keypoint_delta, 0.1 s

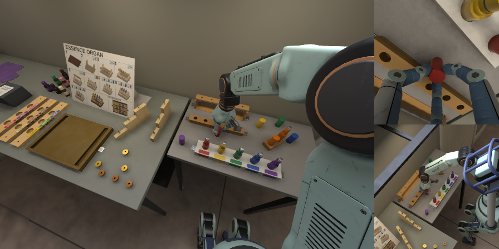R 150 543 374, 0 100 -1, -99 0 11, 22, tips 0 -19 147, 17 10 146, -16 9 147. Base. Camera 594, 0 81 59, 100 0 0

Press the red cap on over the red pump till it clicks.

R500495500484500502516500498t500520488i475485484m526485482 B500500500
